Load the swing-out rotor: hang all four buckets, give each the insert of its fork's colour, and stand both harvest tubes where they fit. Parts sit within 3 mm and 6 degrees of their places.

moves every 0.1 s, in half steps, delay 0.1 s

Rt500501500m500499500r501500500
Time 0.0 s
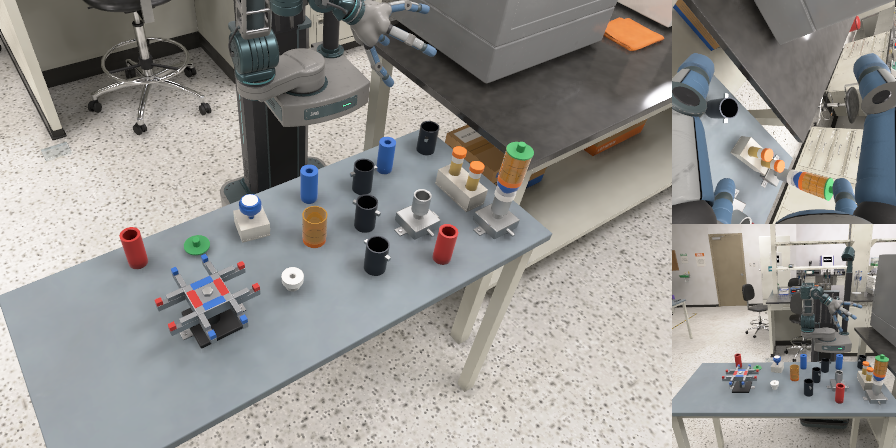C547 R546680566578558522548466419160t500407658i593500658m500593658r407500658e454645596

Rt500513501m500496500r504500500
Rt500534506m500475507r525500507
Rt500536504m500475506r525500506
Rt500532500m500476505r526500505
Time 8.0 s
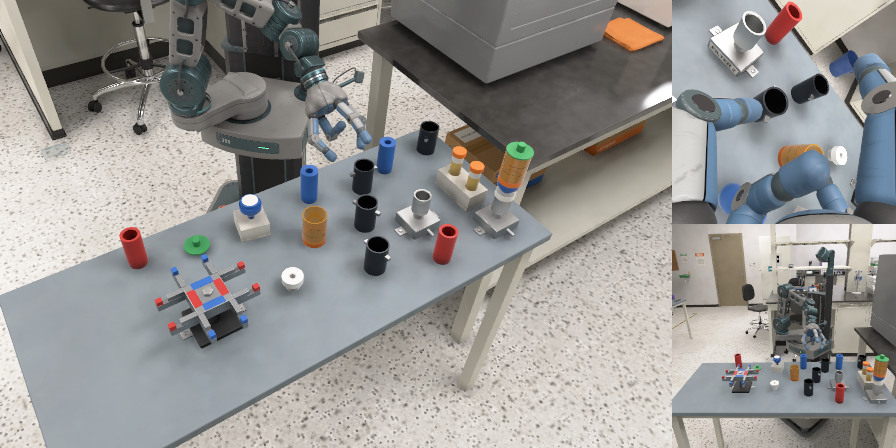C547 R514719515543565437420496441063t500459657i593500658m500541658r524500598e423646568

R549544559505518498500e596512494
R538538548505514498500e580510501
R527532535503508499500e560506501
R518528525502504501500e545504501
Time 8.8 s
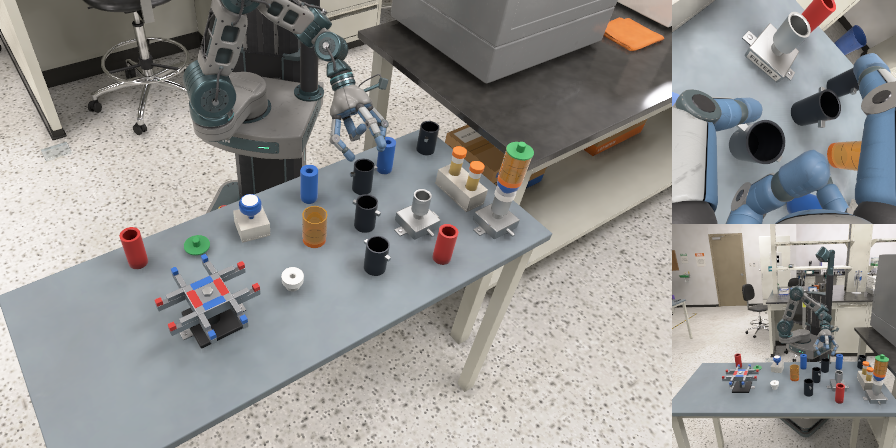C547 R525731529536567435412500452063t500459657i593500658m500541658r524500598e448648566

hold
R500514500
R498532499e520502498
R498540499e529502497
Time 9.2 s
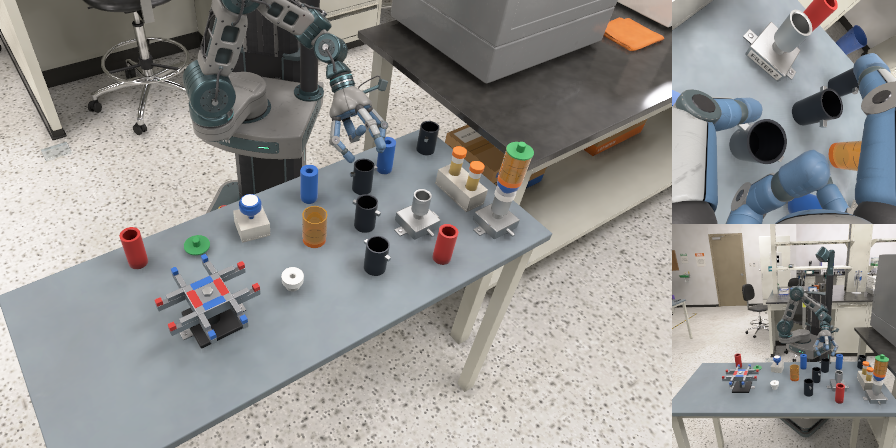C547 R525733529536567435412500452063t500459657i593500658m500541658r524500598e449649567

R500540500e529502499
R500532500
R500524500
R500514500
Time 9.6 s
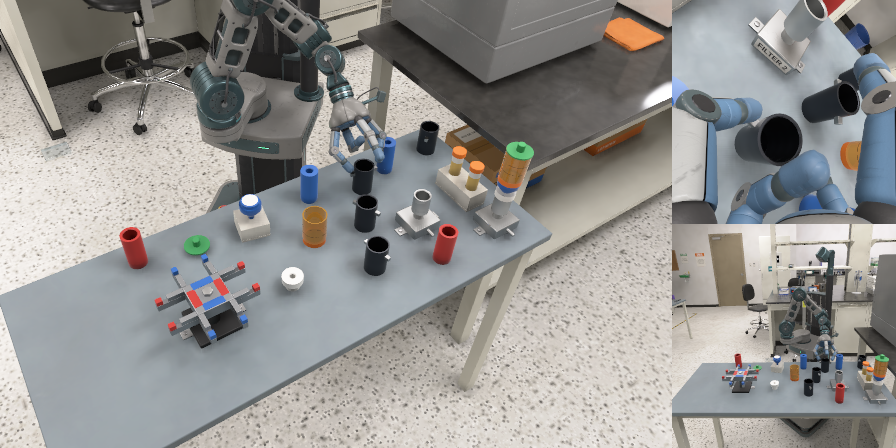C547 R525741529536567435412500452063t500459657i593500658m500541658r524500598e455649566

hold
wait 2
Rt500508500m500491500
hold
hold
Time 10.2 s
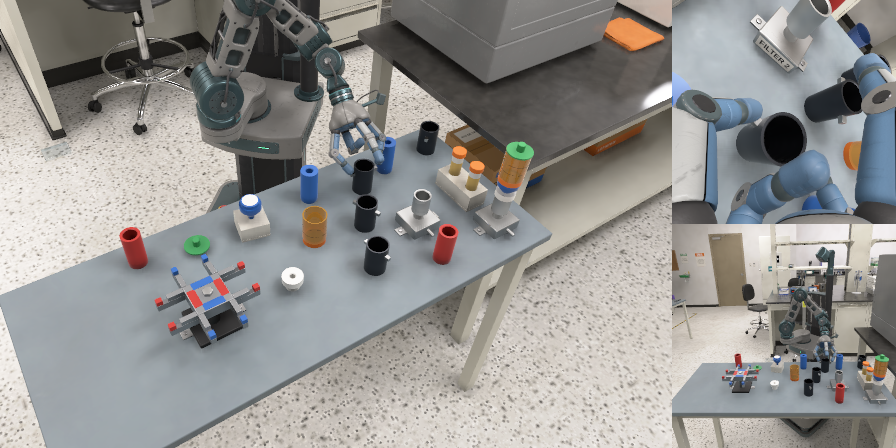C547 R525742529536567435412500452060t500461657i593500658m500540658r524500598e456650567

hold
Rt500502500m500496499
Rt500504500m500494498
Rt500505500m500493497
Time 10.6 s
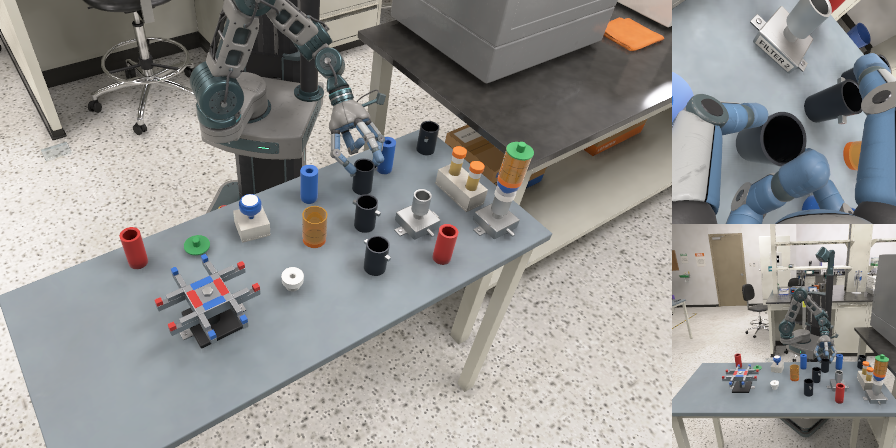C547 R525742529536567435412500452049t500466658i593500658m500534658r524500598e456650567

Rt500505499m500492496
Rt500506498m500492496
Rm500491496
hold
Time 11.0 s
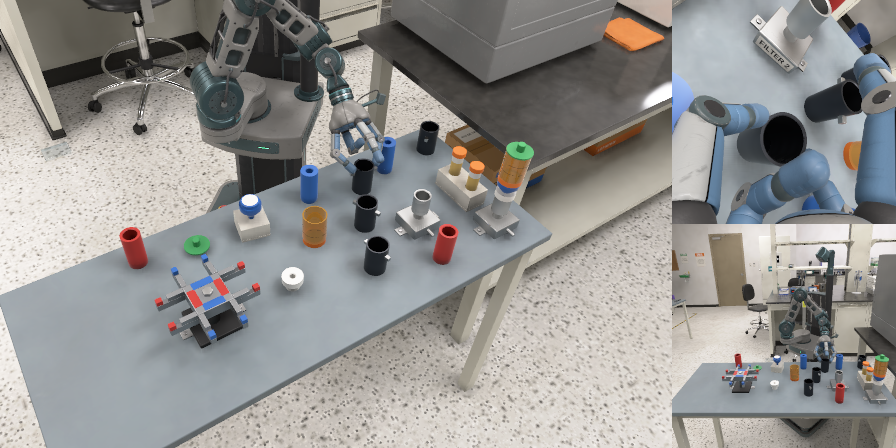C547 R525742529536567435412500452047t500468658i593500658m500534657r524500598e456650567

hold
R500482500
R498464499
R495446496
R489434491
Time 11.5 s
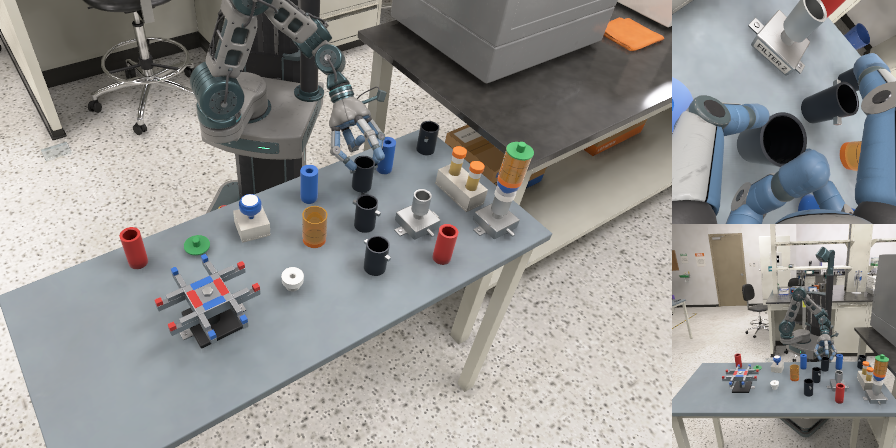C547 R525738529536567435412500452047t500467658i593500658m500533657r524500598e453649566

R477424477500498500500e441478465
R463422463e426482458
R449430451500498500500
R438440441500498500500
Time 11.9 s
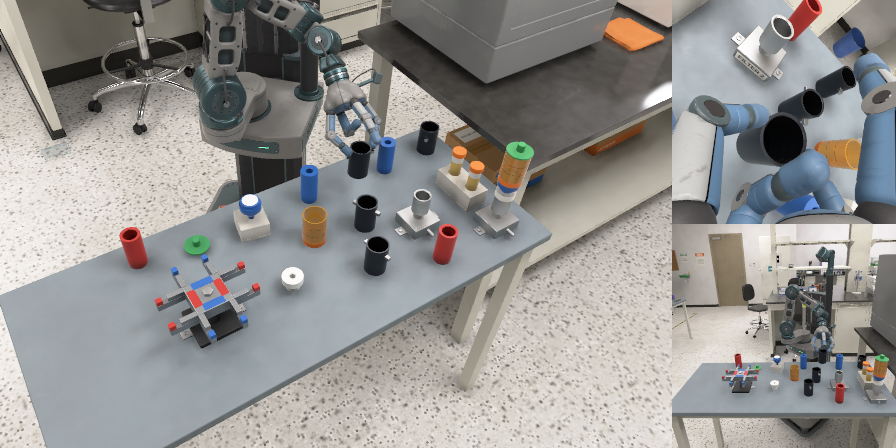C547 R520723524537567436413500451047t500467658i593500658m500533657r524500598e441645559

R431452432
R428464429498498499500
R424472427498496499500
R424478427500496500500
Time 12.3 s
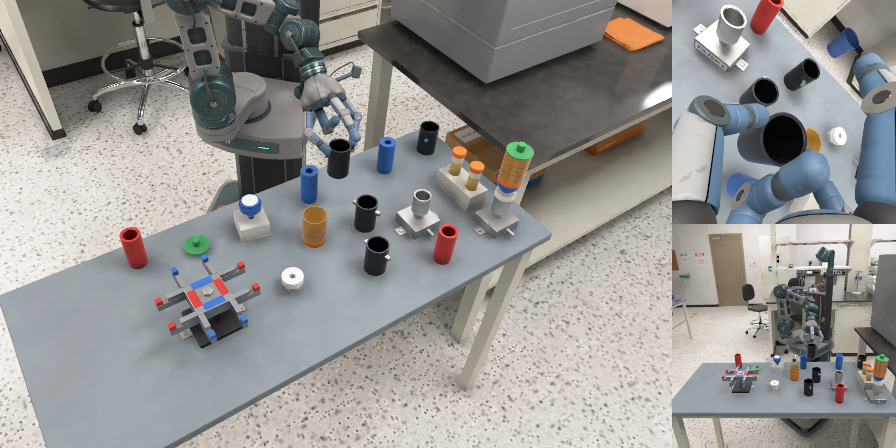C547 R506713511538567436414500449047t500467658i593500658m500533657r524500598e419645556

R423484425500496500500
R425488425
R422492426500496500500
R422494426500496500500
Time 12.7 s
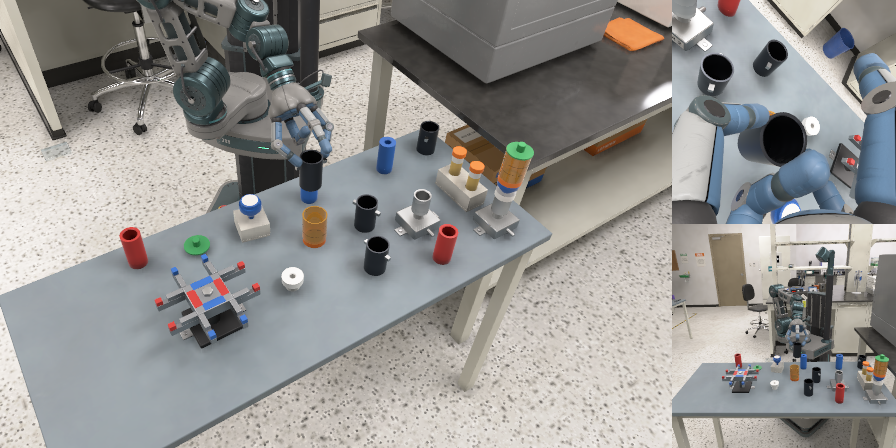C547 R490710495539567437415500447047t500467658i593500658m500533657r524500599e404647566

R421496424498496499500
R423498425498496499500
R423498425501496498500
R422500426501496498500
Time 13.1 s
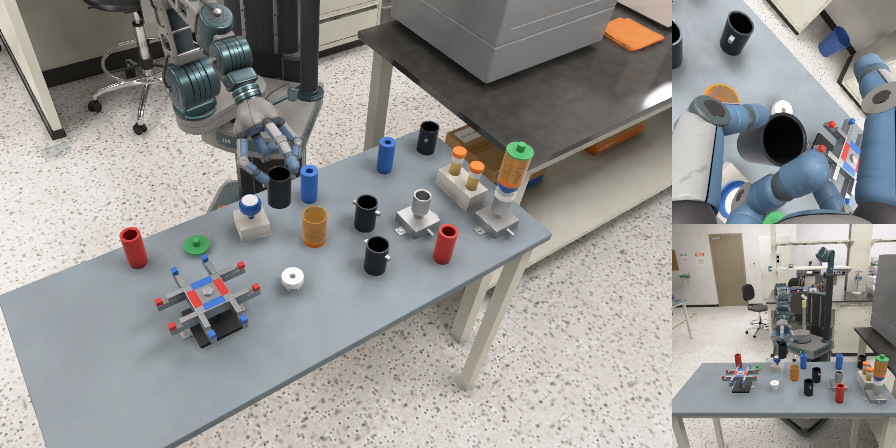C547 R474709479541567438417499444047t500467658i593500658m500533657r524500598e407646576

R422502426500496500500
R423502425500496500500
R423504425500496500500
R423504425498496499500
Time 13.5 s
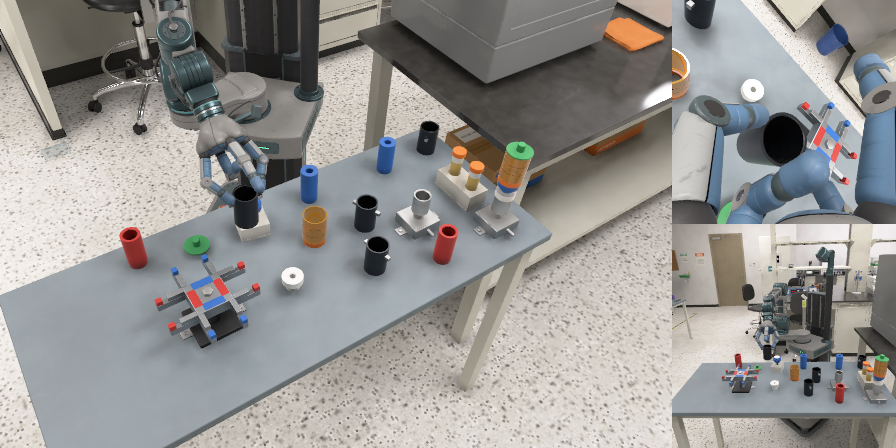C547 R458709463543567440419500442047t500467658i593500658m500533657r524500598e410645568

R426506428
R432508435
R440510442500498500500
R451510451
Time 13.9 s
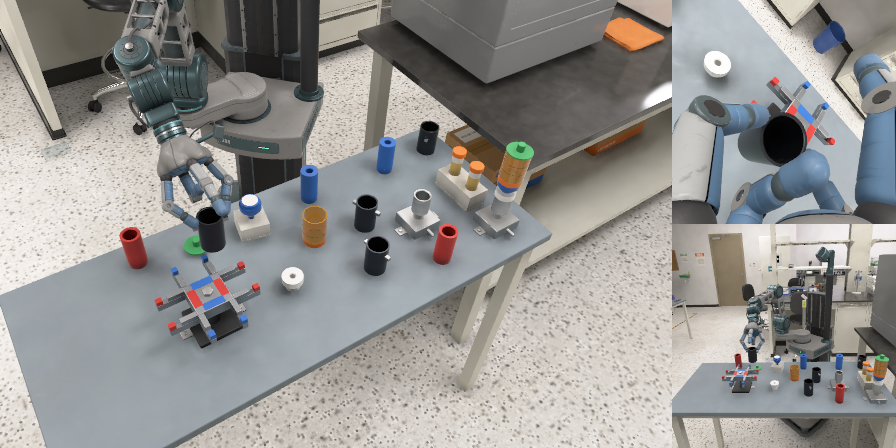C547 R442711448545567441420500440047t500467658i593500658m500533657r524500598e407647554

R463514463
R476514475
R488508488
hold
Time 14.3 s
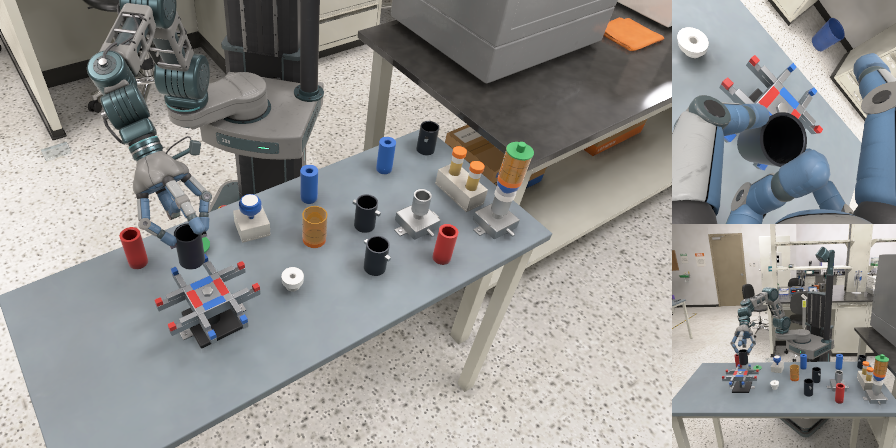C547 R433713440545567441421500439047t500467658i593500658m500533657r524500598e404650545

hold
R500500500
hold
R500504500501500498500
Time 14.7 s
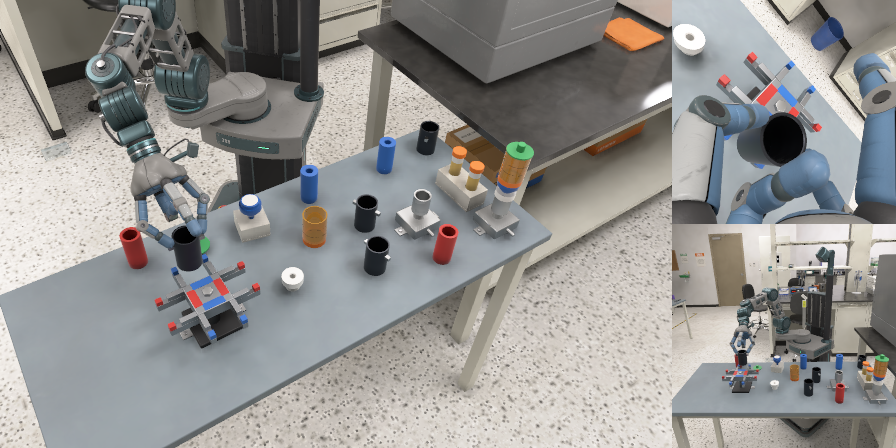C547 R433714439545567441421500439047t500467658i593500658m500533657r524500598e404651544

R499510502502500496500
R499516502504500495500
R500522500
R500528500
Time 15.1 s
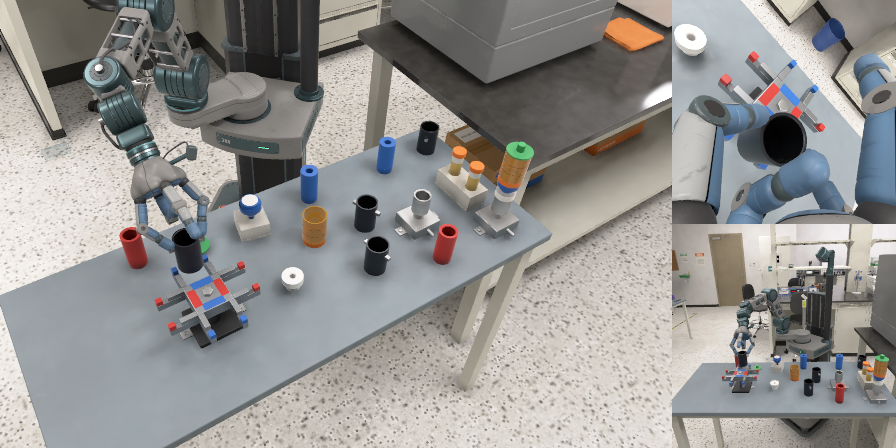C547 R433716439546567442421503439047t500467658i593500658m500533657r524500598e403651543

R500534500e492510494
R500536500
R499540502
R502540501
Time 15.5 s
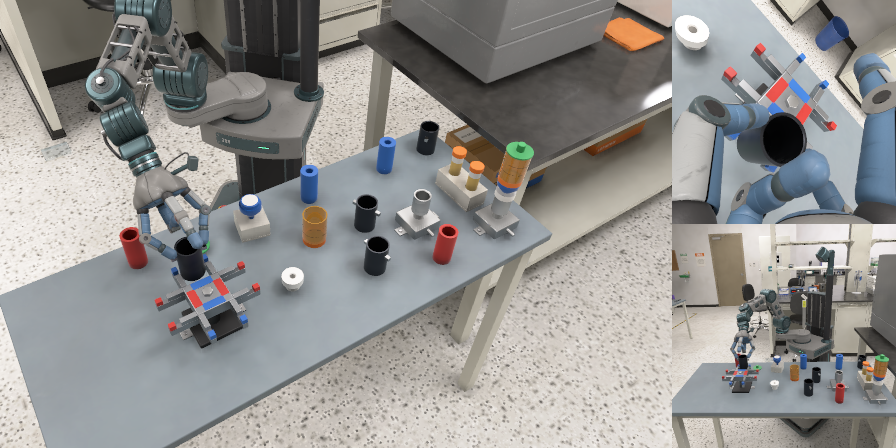C547 R433723439547567442421503439047t500467658i593500658m500533657r524500598e402653541

R502536501
R499530502
R500526500
R500520500
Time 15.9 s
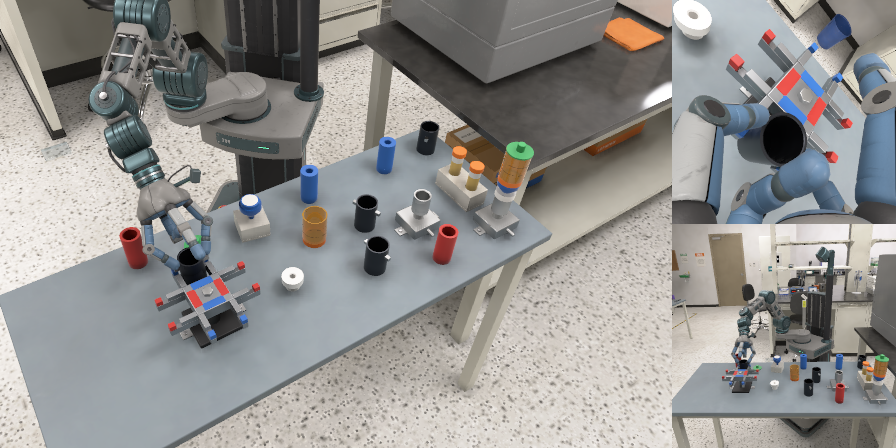C547 R433731439547567442421503439047t500467658i593500658m500533657r524500598e401655539

R500516500
R500512500
hold
Rt500500499m500499501
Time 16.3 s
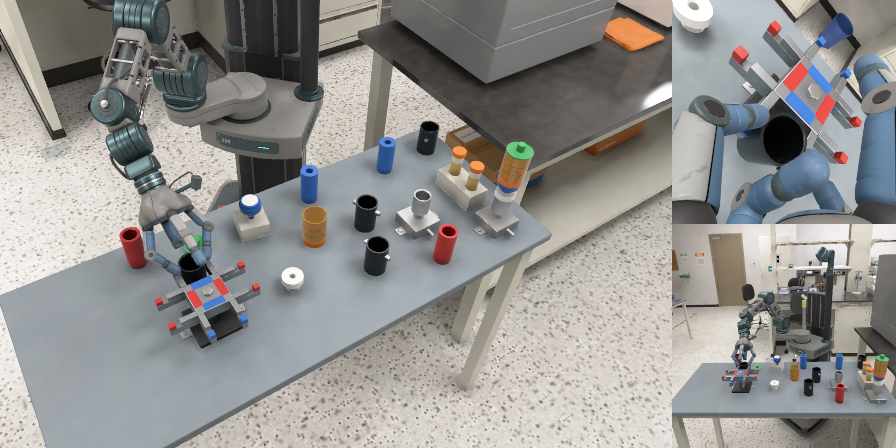C547 R433734439547567442421503439047t500467658i593500658m500533657r524500598e401656537

Rm500498502
Rm500497503
Rt500502499
R500504500t500504499m500497501
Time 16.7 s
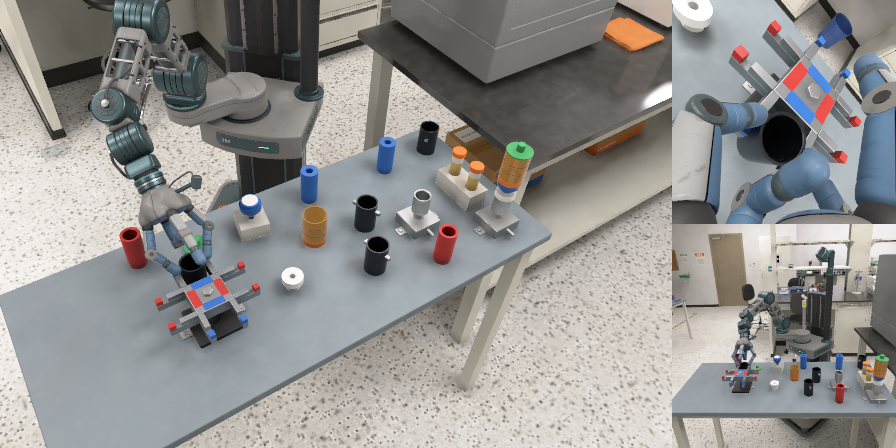C547 R433734439547567442421503439048t500465658i593500658m500533658r524500598e401656537

Rt500503499m500499501
Rt500496499m500509500
Rt500492499m500514500
Rt500489500m500513499
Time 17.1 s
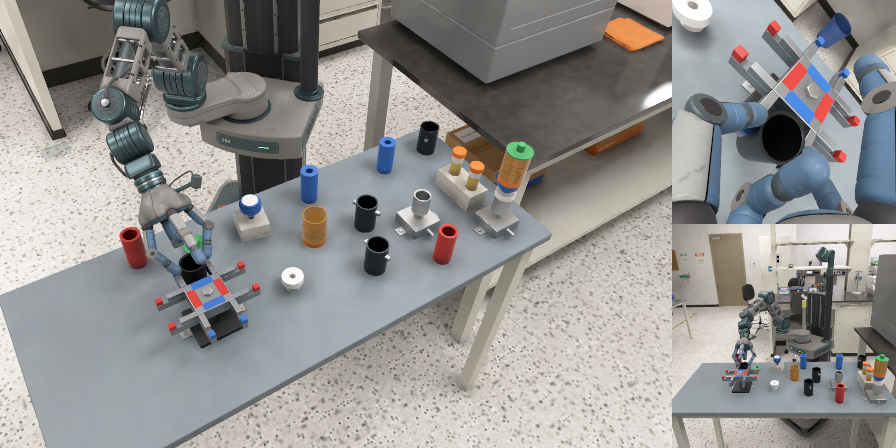C547 R433734439546567442421502439049t500465657i593500658m500533660r524500598e401656538

Rt500497501m500515500
Rt500502501
Rm500499500
Rt500501500m500494499
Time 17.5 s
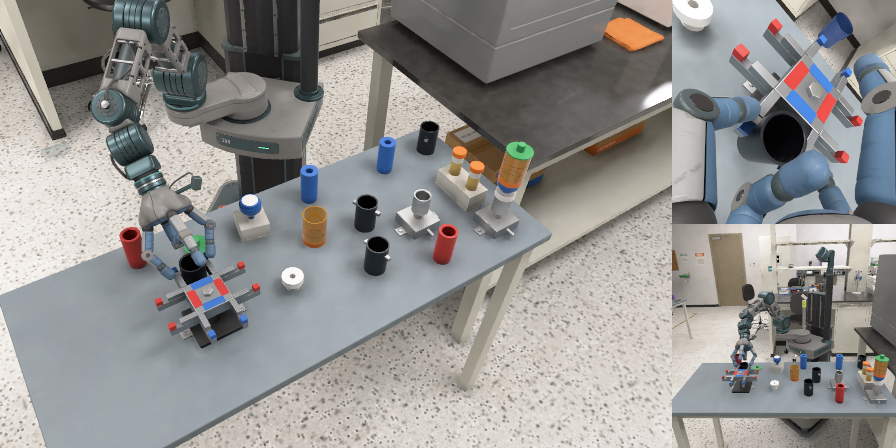C547 R433735439547567442421503439071t500458658i593500658m500548659r524500598e401656537

Rm500493499
Rm500495499
hold
hold
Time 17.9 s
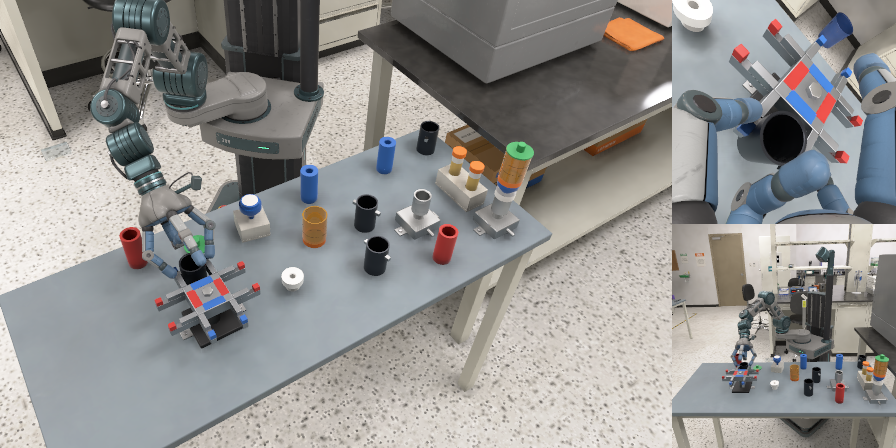C547 R433734439547567442421503439064t500459658i593500658m500542658r524500598e401656537

R500478500
R505458504
R523456523
R545466543
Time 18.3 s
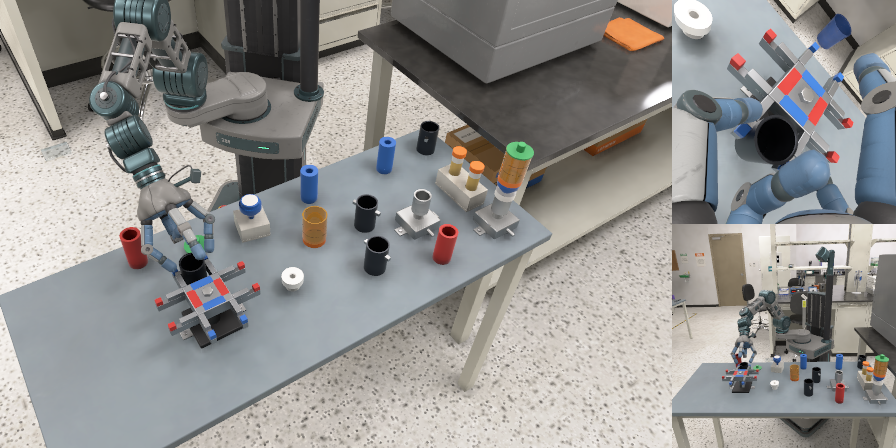C547 R434729440547567442420503440063t500459658i593500658m500541658r524500599e402654539

R562476559500498500500
R573482569500496500500
R578488574500494500500
R579492574
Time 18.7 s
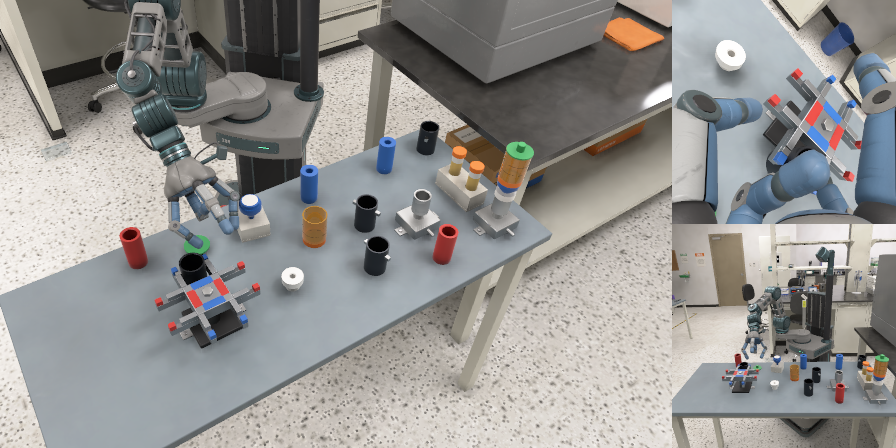C547 R447724453548567443422503438063t500459658i593500658m500541658r524500599e406649550

R579494574499494502500
R579494576499494502500
R579496576500494500500
R577498575502494501500
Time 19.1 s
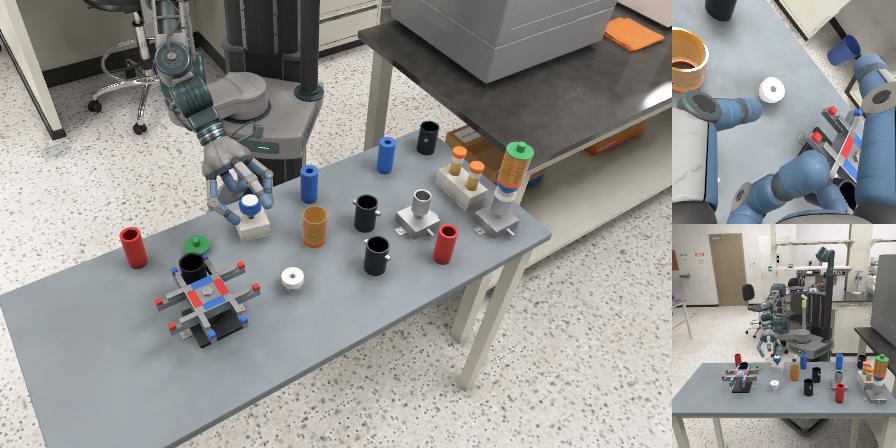C547 R464723469549566444424502435063t500459658i593500658m500541658r524500599e410645563

R578498574502494501500
R579496574500494500500
R579498576500492500500
R579498576500492500500
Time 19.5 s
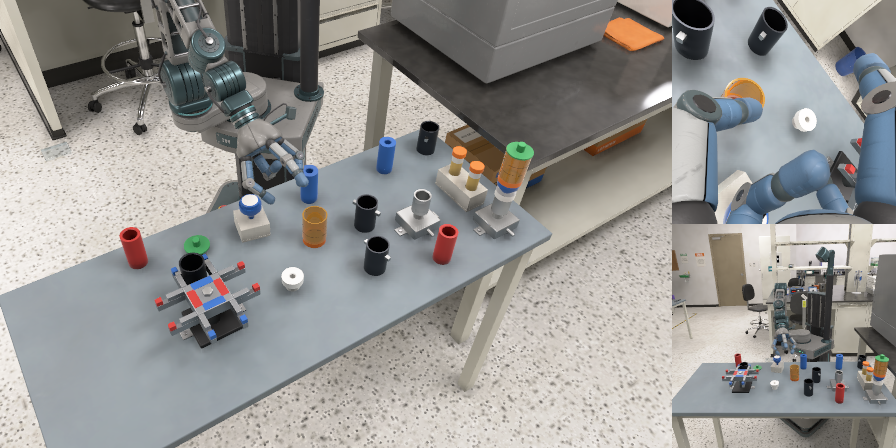C547 R481722485552566446427502432063t500459658i593500658m500541658r524500599e410645571

R579498574500492500500e492500488
R579500574500494500500
R579500576500494500500e516496476
R579500576499492502500
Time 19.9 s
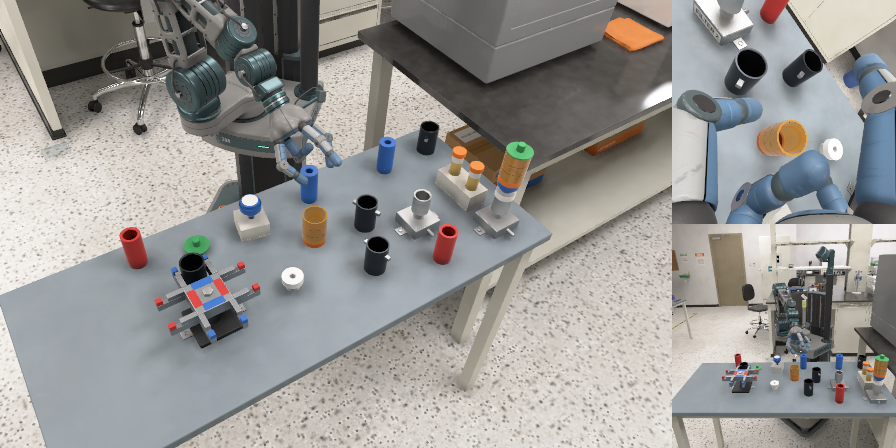C547 R498722501554566449430502428063t500459658i593500658m500541658r524500599e408645569

R580500583499492502500
R584500579500492500500
R581502575500492500500
R579500576500492500500
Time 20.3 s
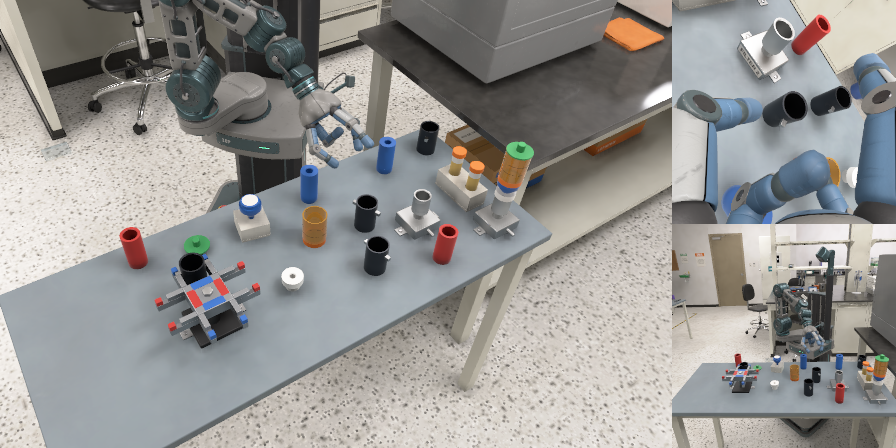C547 R514722517556567451434501425063t500459658i593500658m500541658r524500599e416644564

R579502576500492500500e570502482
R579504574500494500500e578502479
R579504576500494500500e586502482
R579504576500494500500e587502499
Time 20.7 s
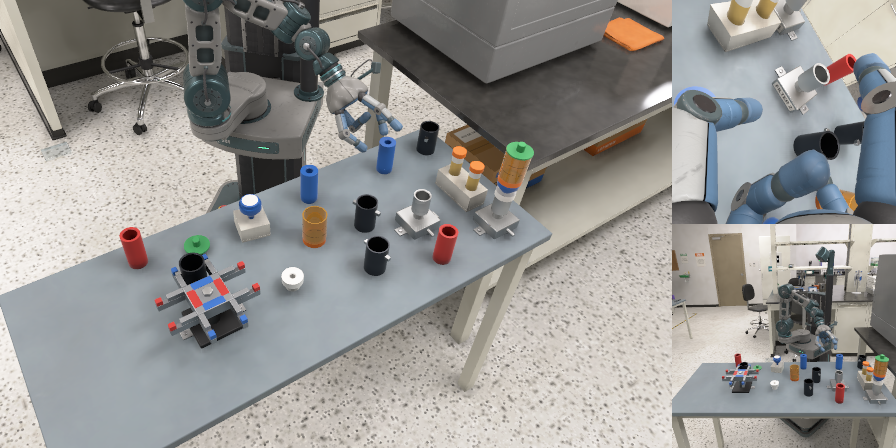C547 R531723533559567454438501422063t500459658i593500658m500541658r524500599e430645560

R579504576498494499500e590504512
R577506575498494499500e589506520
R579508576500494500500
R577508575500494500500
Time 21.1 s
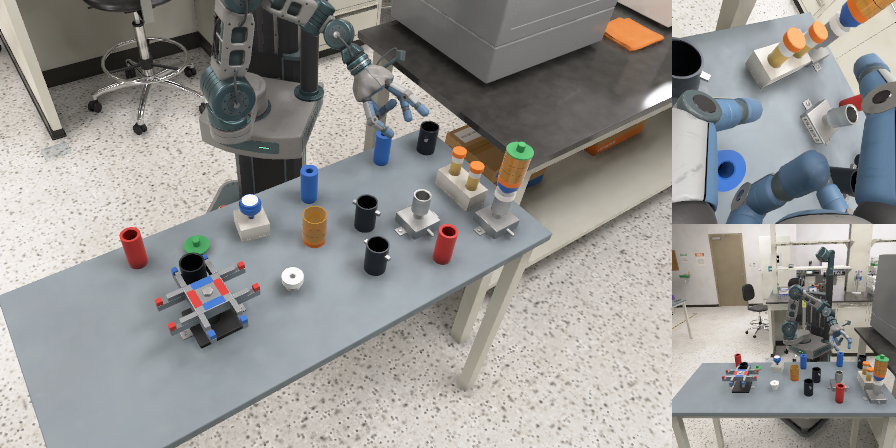C547 R548724549560567456441500419063t500459658i593500658m500541658r524500599e449646561

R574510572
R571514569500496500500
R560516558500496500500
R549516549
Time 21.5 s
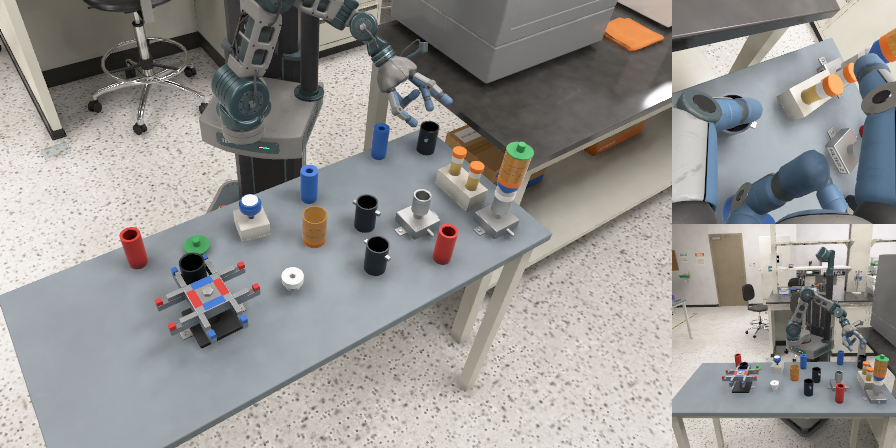C547 R563726564561567458443500418063t500459658i593500658m500541658r524500599e467649569

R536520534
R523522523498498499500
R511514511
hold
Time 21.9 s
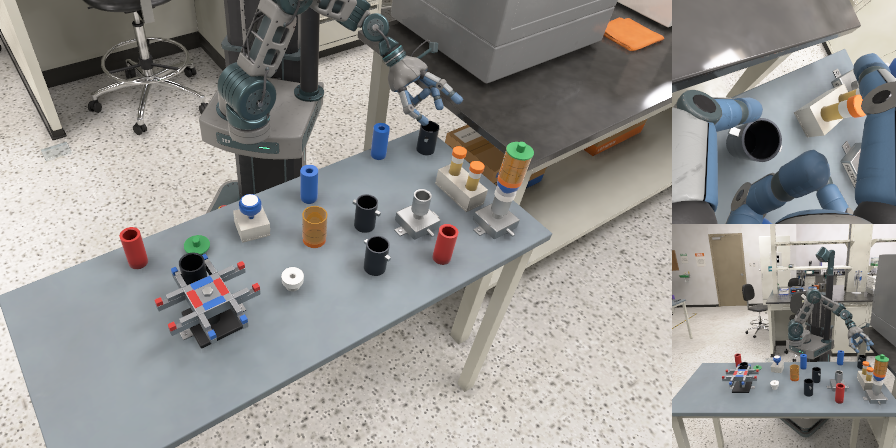C547 R570731571561567458444499417063t500459658i593500658m500541658r524500599e476653575

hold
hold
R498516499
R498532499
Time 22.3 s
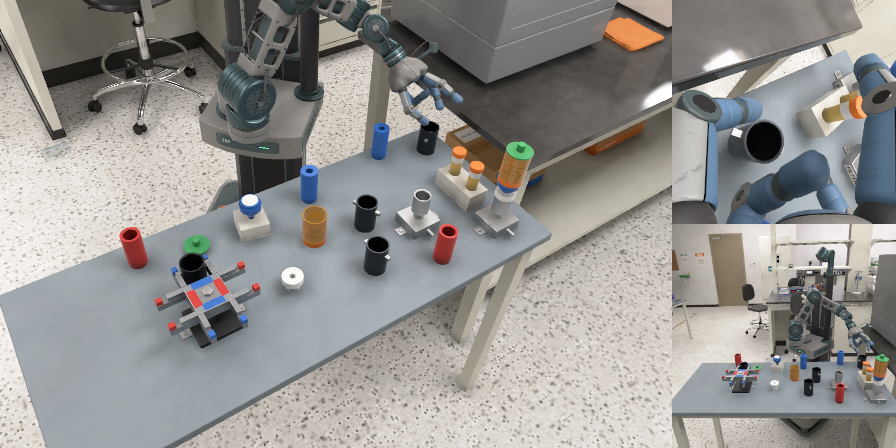C547 R570731571562567459444500417063t500459658i593500658m500541658r524500599e477653576

R498540499
R498540499
R500534500
R500526500
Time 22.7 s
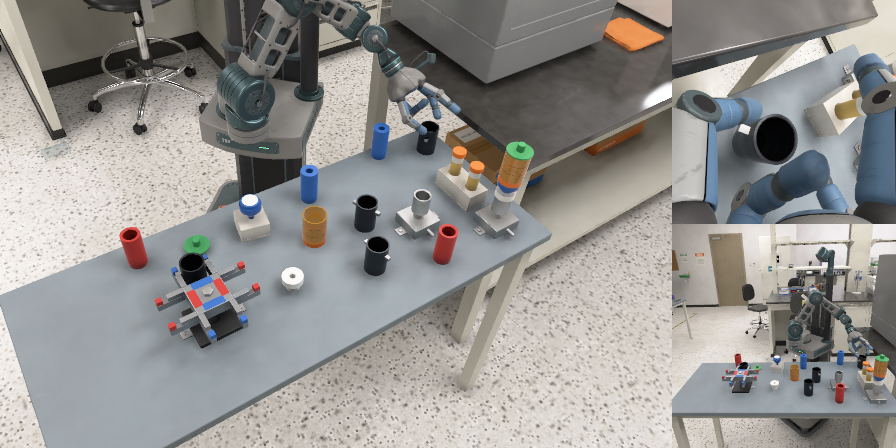C547 R570739571562567458444500417063t500459658i593500658m500541658r524500599e479655578

R500514500
hold
hold
Rt500508500m500492500
hold
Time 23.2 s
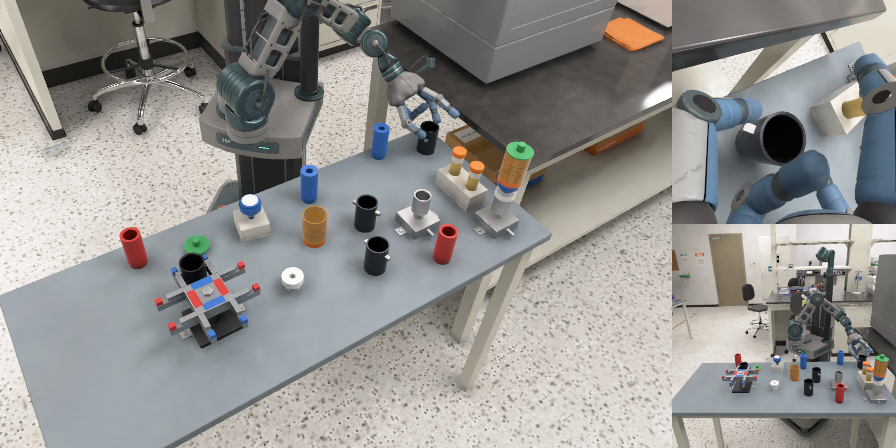C547 R570742571562567459444500417062t500459658i593500658m500541658r524500599e480656579

Rm500493500
Rt500503500
Rt500503500m500497500
Rt500505499m500496499
Rt500505498m500494498
Rm500493497
Rt500505498m500492497
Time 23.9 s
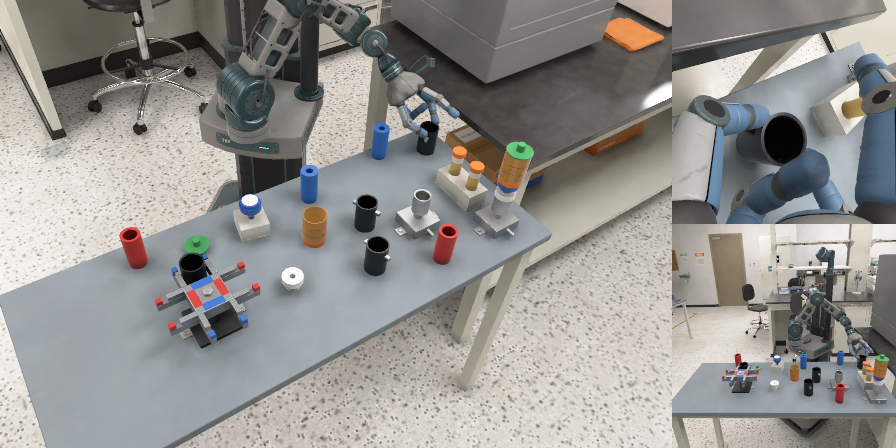C547 R570742571562567459445500417047t500468658i593500658m500534658r524500599e480656579

Rt500504498m500491496
hold
hold
hold
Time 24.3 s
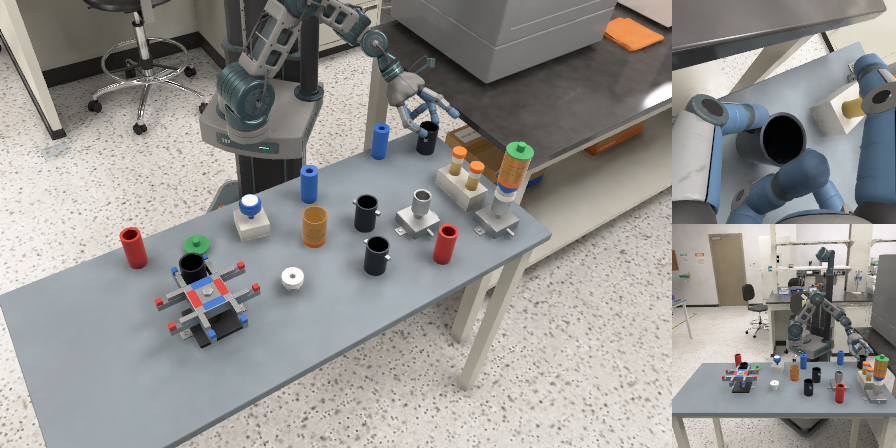C547 R570742571562567459444500417047t500467657i593500658m500533657r524500599e480656579

R498482499
R498462499
R494444493
R489436485501502498500
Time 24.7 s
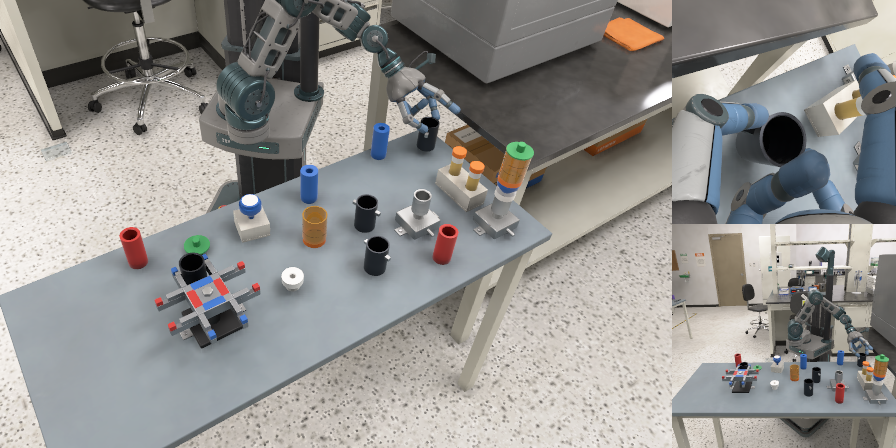C547 R570737571562567459445500417047t500467657i593500658m500533657r524500599e479655578

R477430467501504498500
R464430450500506500500
R452440432500508500500
R447450424500508500500
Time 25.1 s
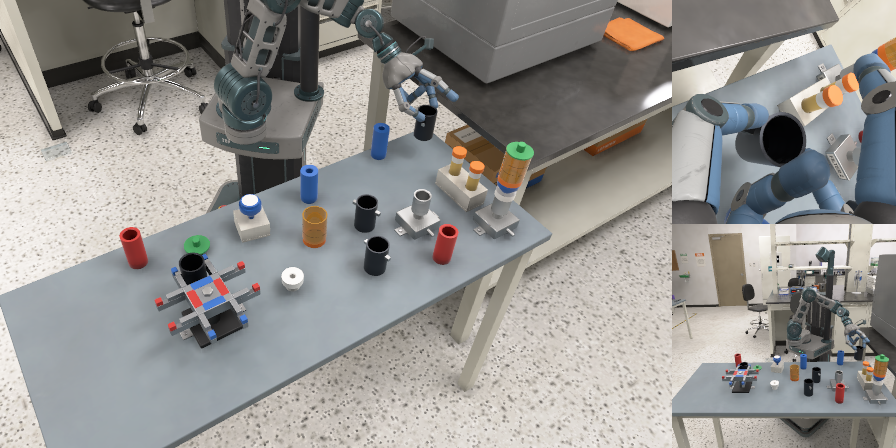C547 R564722562561567457442500419047t500467657i593500658m500533657r524500599e470650571

R443460420500508500500
R441466417500510500500
R440474414499510502500
R440478414499510502500
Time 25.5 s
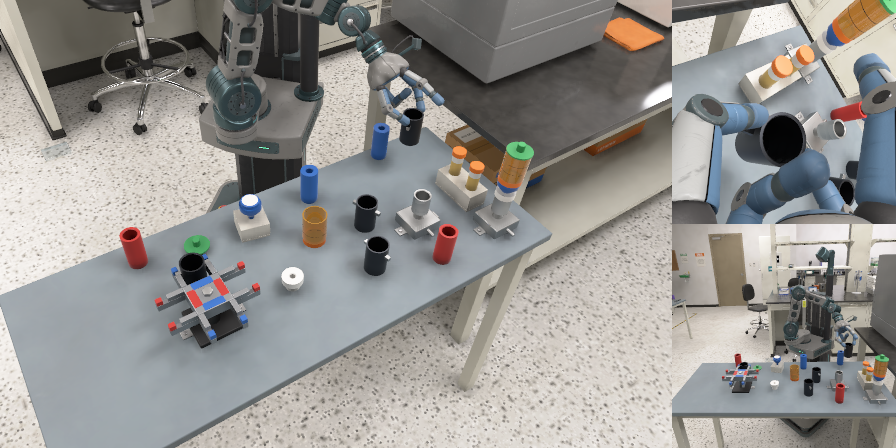C547 R552715545558567453437501422047t500467657i593500658m500533657r524500599e455646562

R439482414500512500500
R439484412500514500500
R439486412500512500500
R439490412500512500500
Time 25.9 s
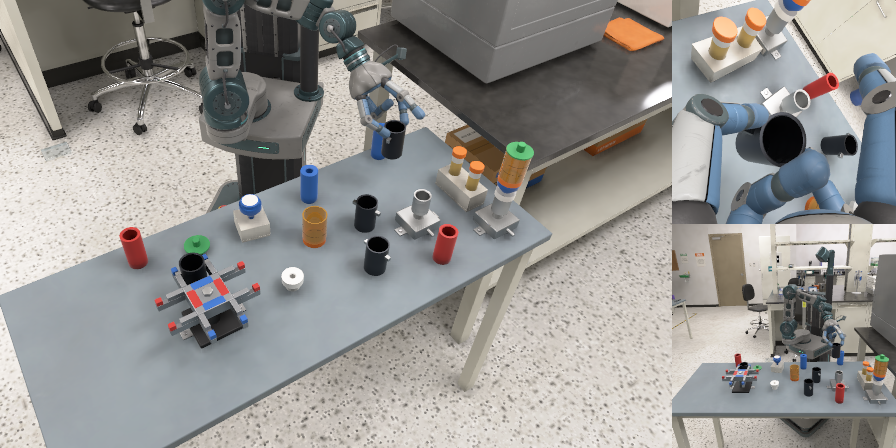C547 R539711526554567449431500428047t500467657i593500658m500533657r524500599e441645557

R439490414500512500500
R439492414499514502500
R439494414500514500500
R439496412500514500500
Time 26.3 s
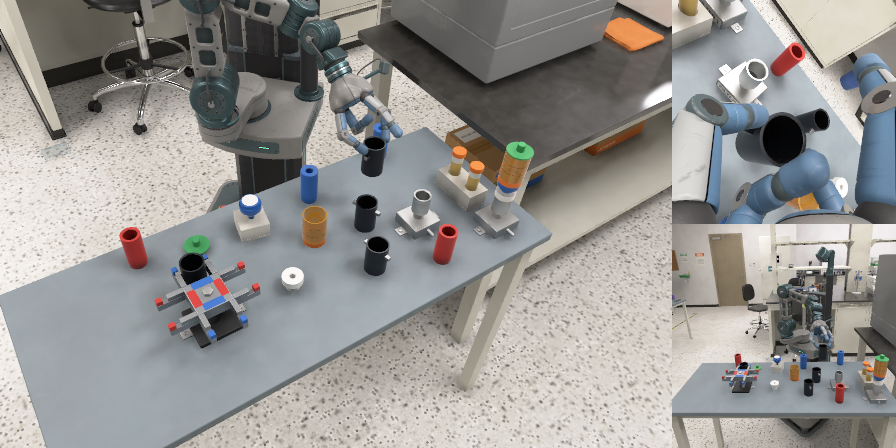C547 R526709508549567444424500434047t500467657i593500658m500533657r524500599e430644557

R437496411500512500500
R439498412500512500500
R439498414498514499500
R439498414498514499500
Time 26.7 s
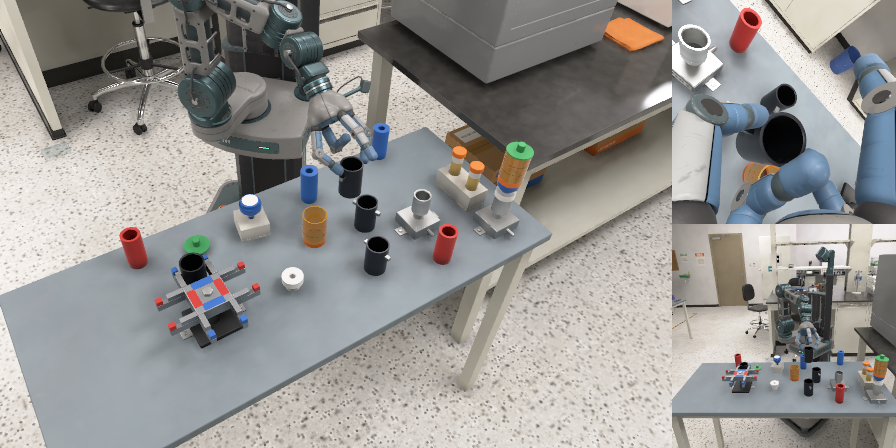C547 R513709489543567440419500442047t500467657i593500658m500533657r524500599e425644559

R439500414500512500500
R437500411500512500500
R439500412500512500500
R439500414498512499500
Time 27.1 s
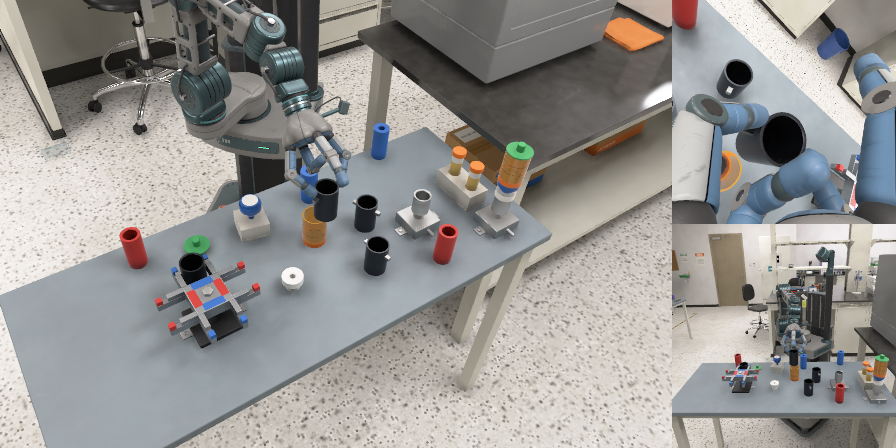C547 R500709470537567436414500449047t500467657i593500658m500533657r524500599e425645558

R439500414498512499500
R437500413500512500500
R439500412500512500500
R439500414498512499500
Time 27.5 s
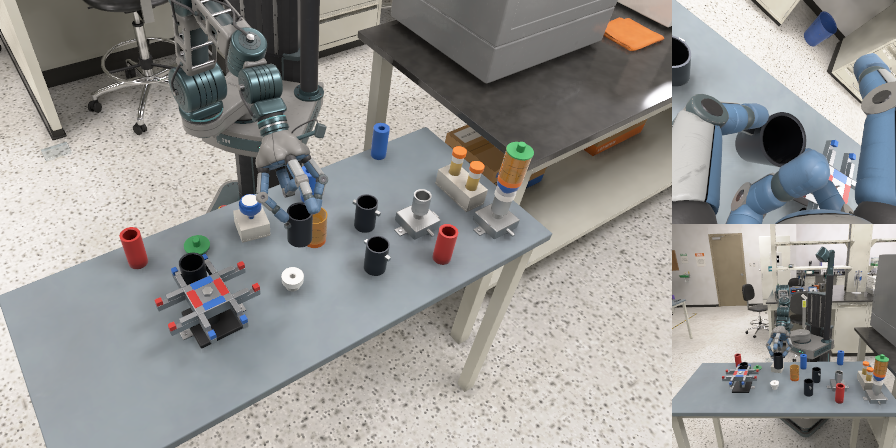C547 R486710451532567433410500457047t500467657i593500658m500533657r524500599e426645553

R439502414498510499500
R439502414498510499500
R437504411500510500500
R439504414500510500500
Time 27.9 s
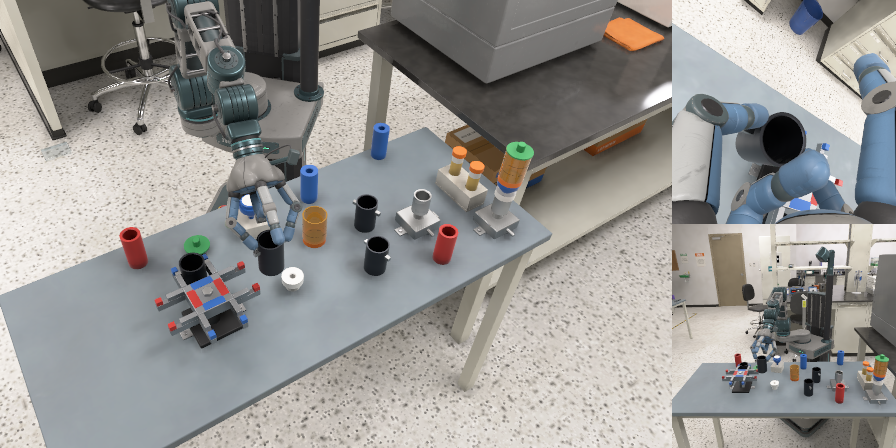C547 R473710433527567431407500464047t500467657i593500658m500533657r524500599e428648543

R441504417498508499500
R446506421497506501500
R452508432497506501500
R460508444
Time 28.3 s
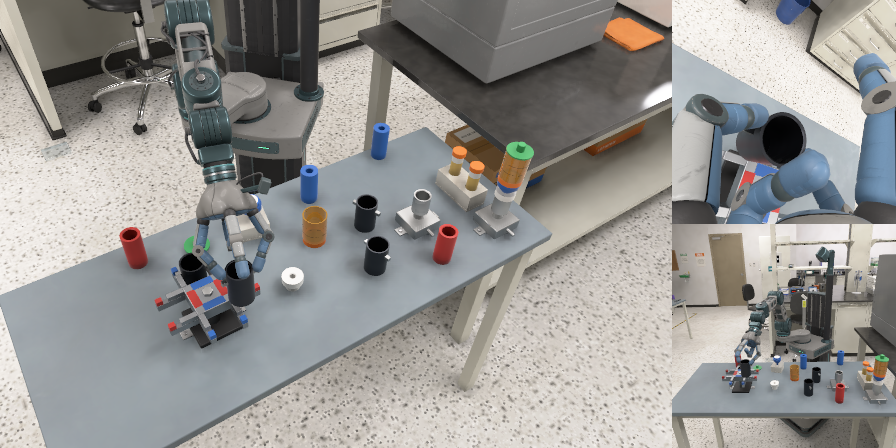C547 R461712415522567430405500469047t500467657i593500658m500533657r524500599e428653531

R470510457498502499500
R477512471
R489508485
hold
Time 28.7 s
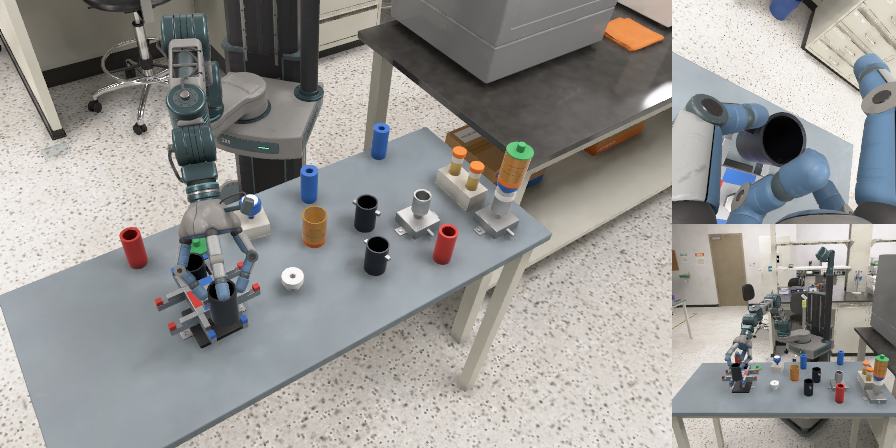C547 R455714407522567429404500471047t500467657i593500658m500533657r524500599e427657523

hold
hold
R499506502
R499514502501502498500
R499522502
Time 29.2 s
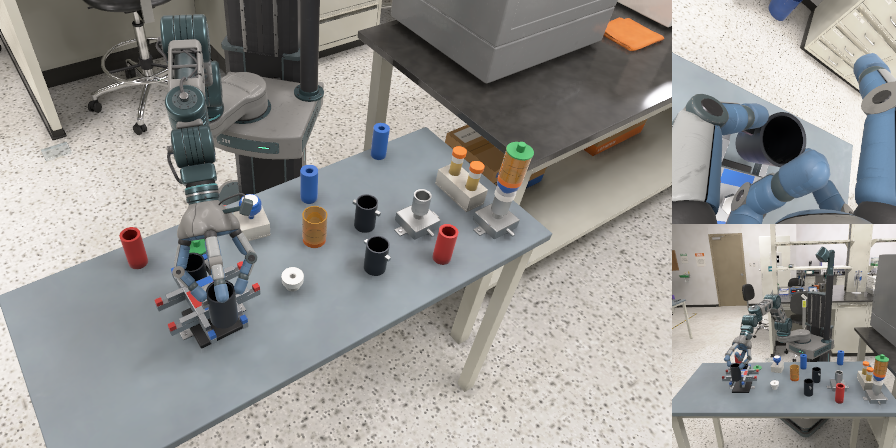C547 R455715407522567429404500471047t500467657i593500658m500533657r524500599e427658522

R500526500e495510496
R500530500
R500534500
R501538503
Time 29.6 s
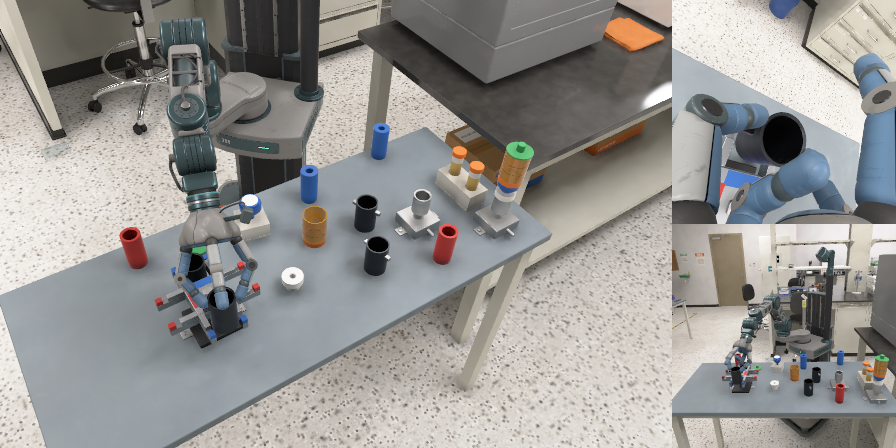C547 R455720407521567429404501472047t500467657i593500658m500533657r524500599e426659521

R502538501
R500536500
R502534501
R502528501
